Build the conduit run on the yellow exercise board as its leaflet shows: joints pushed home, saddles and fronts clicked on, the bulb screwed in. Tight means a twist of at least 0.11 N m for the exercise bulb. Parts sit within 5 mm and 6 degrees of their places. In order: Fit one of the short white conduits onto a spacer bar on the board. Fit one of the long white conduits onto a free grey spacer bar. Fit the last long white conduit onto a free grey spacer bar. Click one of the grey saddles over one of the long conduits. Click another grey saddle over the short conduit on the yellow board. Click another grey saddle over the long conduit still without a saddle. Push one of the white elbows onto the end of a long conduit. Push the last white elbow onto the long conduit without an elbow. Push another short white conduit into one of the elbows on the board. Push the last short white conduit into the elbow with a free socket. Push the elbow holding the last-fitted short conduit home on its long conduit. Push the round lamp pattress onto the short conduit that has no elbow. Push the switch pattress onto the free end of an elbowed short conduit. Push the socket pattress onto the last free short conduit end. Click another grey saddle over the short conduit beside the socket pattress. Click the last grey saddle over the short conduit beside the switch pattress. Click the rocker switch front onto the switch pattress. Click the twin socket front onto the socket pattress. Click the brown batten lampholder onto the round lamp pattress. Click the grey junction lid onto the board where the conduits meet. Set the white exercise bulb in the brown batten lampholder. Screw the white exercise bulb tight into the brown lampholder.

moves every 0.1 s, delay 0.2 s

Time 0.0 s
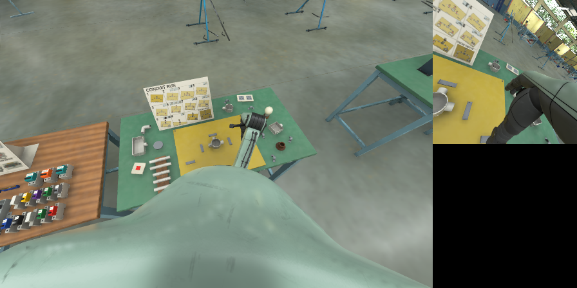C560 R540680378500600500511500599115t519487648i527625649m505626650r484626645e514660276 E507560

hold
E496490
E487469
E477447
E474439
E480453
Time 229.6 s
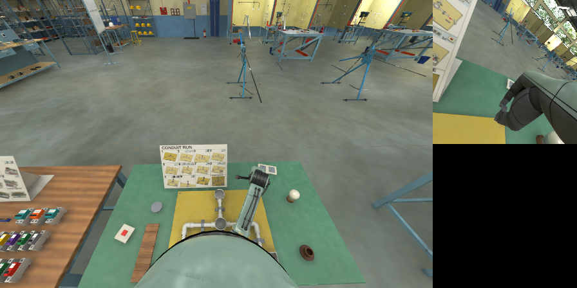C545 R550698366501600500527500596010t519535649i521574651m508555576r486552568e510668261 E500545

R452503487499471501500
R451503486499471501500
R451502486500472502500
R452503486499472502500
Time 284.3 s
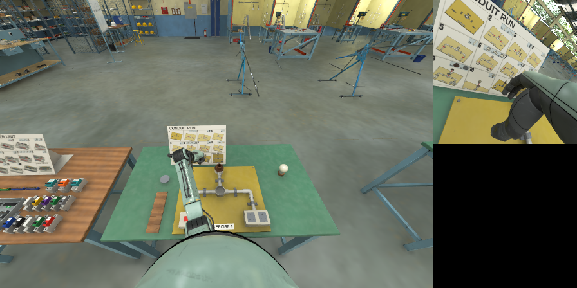C545 R459696396500600500537500593078t519507649i531605650m508604649r487548579e483658288 E500545

R435502489500477501500
R436504489500476501500
R438511489500475501500
R443518490500474501500
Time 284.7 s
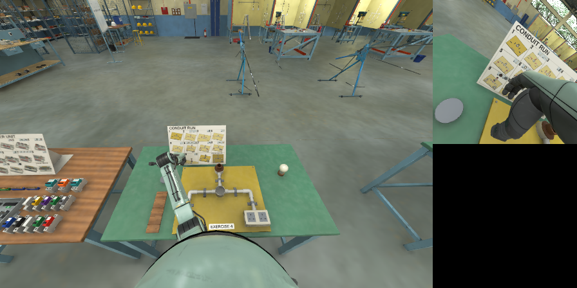C545 R430697391501600500502500600078t519507649i531605650m508604649r487548579e476656287 E500545

R456528492500475501500
R472535495500478501500
R486532497500486502500
R496523500500494502500
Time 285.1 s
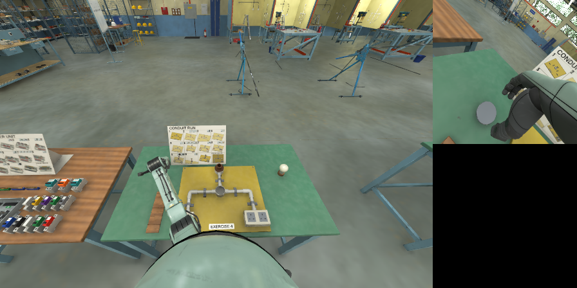C545 R411708387501600500466500594078t519507649i531605650m508604649r487548579e472655288 E500545

R501512500500498501500
hold
hold
hold
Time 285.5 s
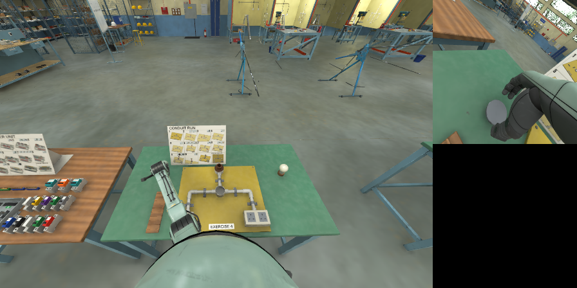C545 R410714387500600500460500592078t519507649i531605650m508604649r487548579e472655288 E500545

R499509501
R498517501
R498518500
R499514500
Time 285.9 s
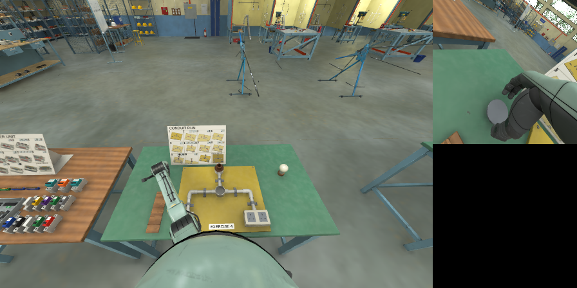C545 R409718387500600500460500592078t519507649i531605650m508604649r487548579e472654289 E500545

R500508499
R501502500
hold
hold
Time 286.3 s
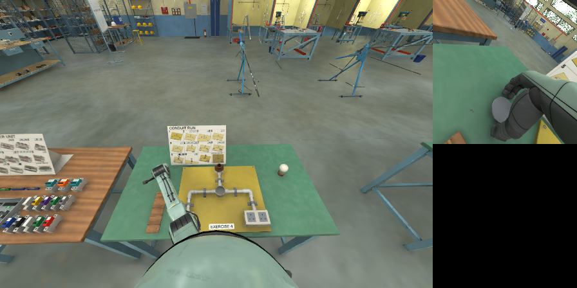C545 R409722387500600500460500592078t519507649i531605650m508604649r487548579e472654289 E500545

Rt500502500i500498500m500498500
Rt500505500i500495500m500495500
Rt500505500
R500500499t500504500i500495500m500495500
Rt500504500i500495500m500495500
Rt500504500i500495500m500495500
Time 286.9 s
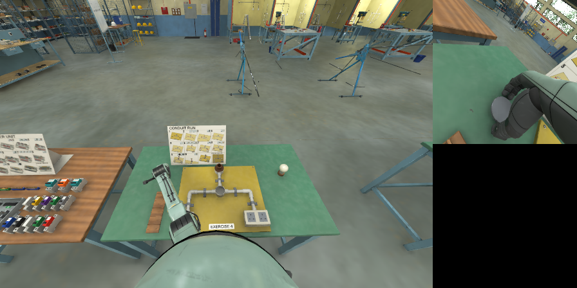C545 R409722387500600500460500592069t519512649i531600650m508600649r487548579e472654289 E500545

Rt500504500i500495500m500495500
Rt500504500i500495500m500495500
Rt500499500i500495500m500501500
Rt500501500i500499500m501500500
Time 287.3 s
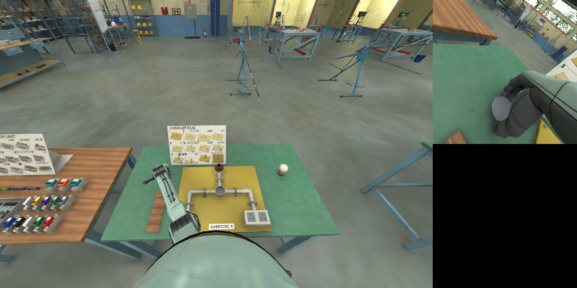C545 R409722387500600500460500592061t519514649i531594650m508594650r487548579e472654289 E500545

Rt501510499i500497499m500496499r500500499
Rt501520498i499493499m500491498r500500496
Rt502525496i499489498m500489497
Rt501523497m500489498r500500496
Rt501524496i499487498m500487497r500500497
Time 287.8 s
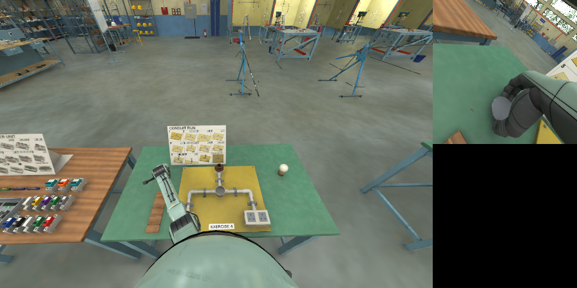C545 R409722387500600500460500592058t520516649i531593650m508594649r487548576e472654289 E500545

Rr500500497
R500499500r500501497
R500496500r500501497
R500489500
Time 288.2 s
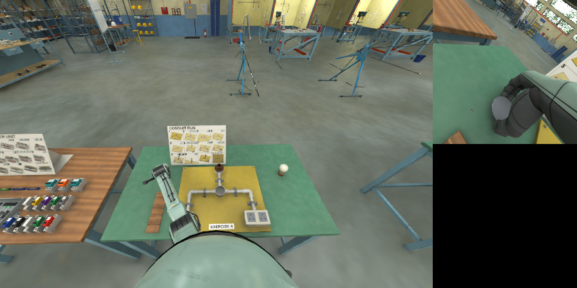C545 R409722387500600500460500592057t519517649i531593650m508594649r487549572e472654289 E500545

R500481500500502501500r500501497
R501469500500506500500
R505460499500511500500
R518463496500515500500r500501498
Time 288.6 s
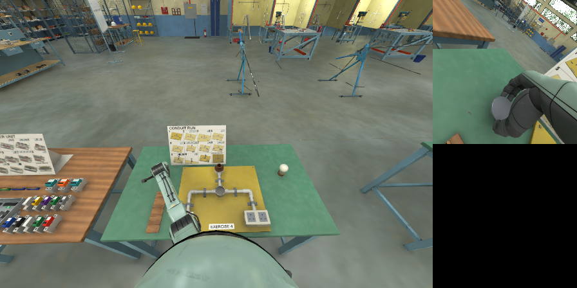C545 R409713387500600500464500593057t519517649i531593650m508594649r487550569e472655288 E500545

R534474491500517499500
R545484489500517499500
R550490488499516500500
R551495487499516499500
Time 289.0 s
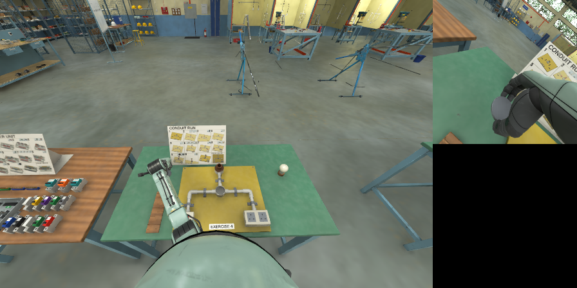C545 R422701384499600501487499599057t519517649i531593650m508594649r487551567e477659282 E500545

R551498487499515499500
R551500487499514499500
R552501487500515499500
R552501487500515499500
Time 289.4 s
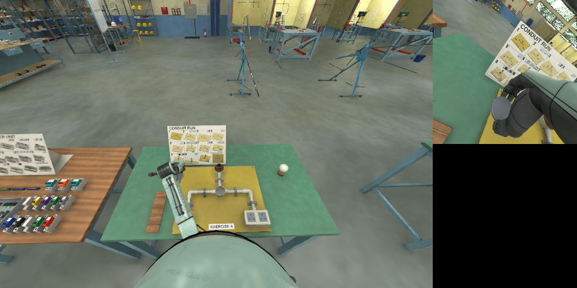C545 R444699378499600501510500600057t519517649i531593650m508594649r487551567e485664273 E500545

R552501487499514499500
R551500487499514499500
R551500487499515499500
R552501487500515499500
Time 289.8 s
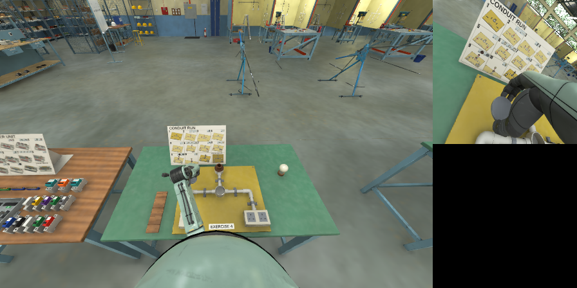C545 R466699372499600501531500595057t519517649i531593650m508594649r487551567e492667265 E500545

R552501487500515499500
R551501487499514499500
R551502487499514499500
R547506488500515499500
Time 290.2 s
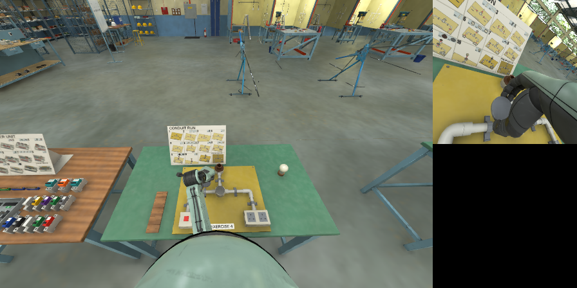C545 R489699367499600501551500586057t519517649i531593650m508594649r487551567e497669259 E500545

R541510490500515499500
R527513493500511498500
R513514497500506498500
R504509499
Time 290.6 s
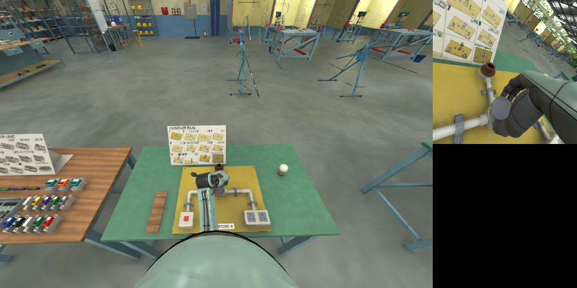C545 R506703362499600501567500574057t519517649i531593650m508594649r487551567e500669254 E500545

hold
R500500500
hold
R500501500
R498506501499500500500
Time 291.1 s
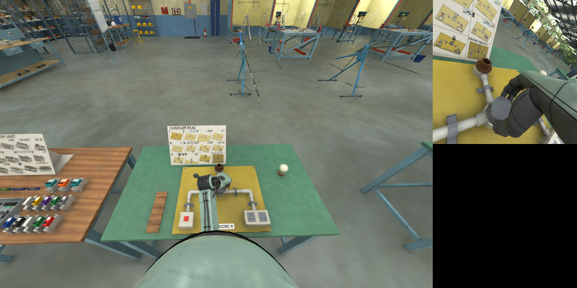C545 R507706362500600501569499573057t519517649i531593650m508594649r487551567e500669254 E500545

R497511501
R498513500
R500512500
R500510500
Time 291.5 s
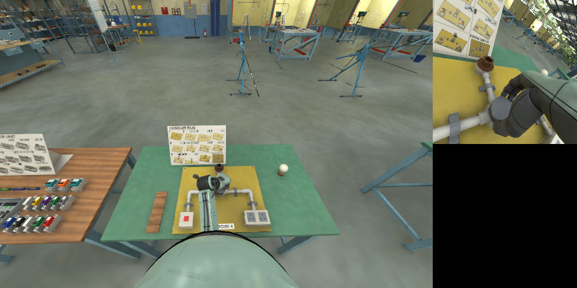C545 R506710362501600500569500573057t519517649i531593650m508594649r487551567e500669254 E500545

R500508500
R500507499
R500509499
R500510499
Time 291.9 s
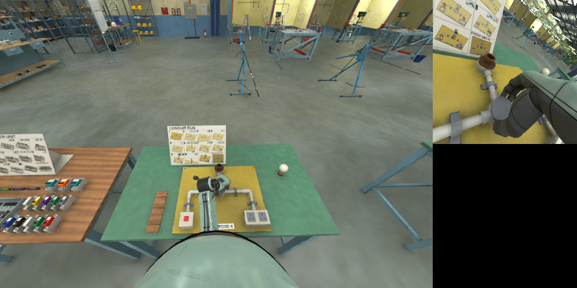C545 R506712363501600500569499573057t519516648i531592649m508593649r487551567e500669254 E500545

Rt503524497m500488498r500501500
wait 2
R500505500t501512499i499494500m500494499
R500502500t499500500i500500501m500499500r500499500
R500502500t500499500i500501500m500501500
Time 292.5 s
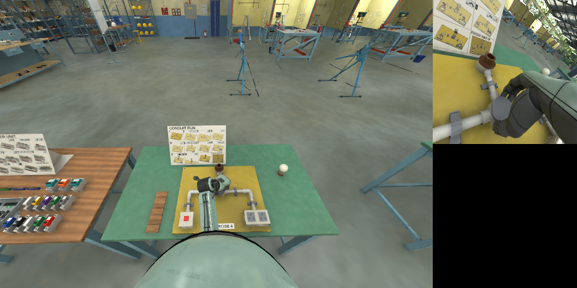C545 R506712363500600500569499573058t519516648i531592649m508593649r487552567e500669254 E500545

R500501500
R499500499t501500500i500501499m500501500
R499497499i500501500m500501500
R500490500t500496500i500505500m500505500r500500501
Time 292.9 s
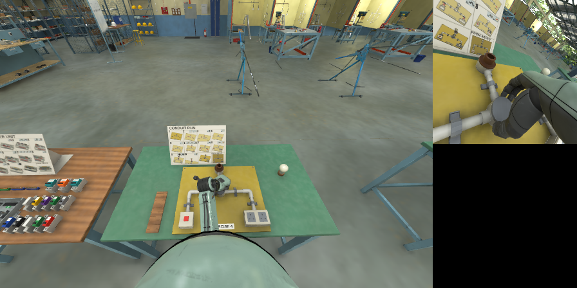C545 R506712362500600500569500573062t519514648i531594649m508595649r487551567e500669253 E500545

R500479500t500493500i499511500m500510500r500498506
R500465500500501500500t500494500r500499507
R503455501m500505500r500500508
R516457506499501500500i500501500r500499507
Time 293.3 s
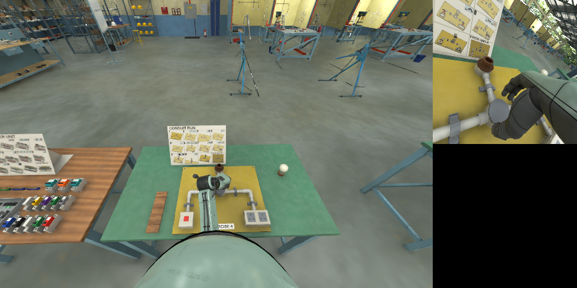C545 R506703362500600500569500572076t519508649i531603650m508604649r487550572e500669255 E500545

R532466511499502500500
R544477515r500499503
R550487517500502500500
R552494518500502500500r500500501
